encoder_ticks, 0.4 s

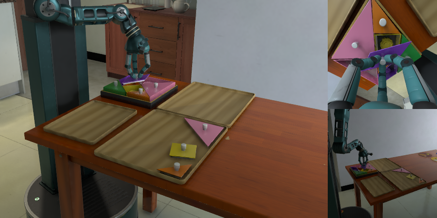R joints -62 -27 118 -25 -59 -140, 210 153 95, 1 -1 -100, -88 -47 0, 10, tips 0 -12 152, 12 7 152, -11 7 152. Torso joints 791. Base. Camera 1177 -769 530, -61 69 -40, 74 67 4
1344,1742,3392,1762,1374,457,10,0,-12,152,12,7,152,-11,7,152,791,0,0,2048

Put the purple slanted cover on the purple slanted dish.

1064,1713,3395,1781,1419,435,0,0,5,143,-12,-4,137,9,-3,140,791,0,0,2048
